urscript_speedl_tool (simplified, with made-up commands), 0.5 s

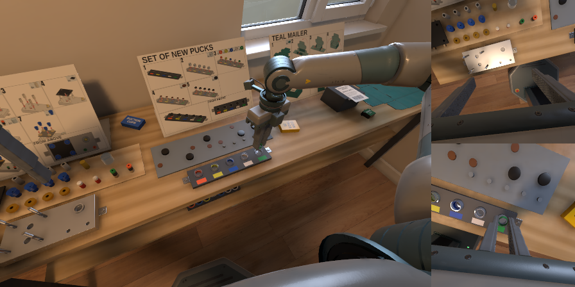R 154 490 421, 0 100 1, 83 0 56, 20. L -381 292 155, 0 100 0, 96 0 30, 128. Camera 1306, 0 76 65, 100 0 0

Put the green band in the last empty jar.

right: speedl(in_tool([-0.004, -0.002, 0.007, 0.00, 0.00, 0.00]), a=5)
right: rq_move(233)
left: speedl(in_tool([0.001, 0.001, 0.000, 0.00, 0.00, 0.00]), a=5)
left: rq_move(0)
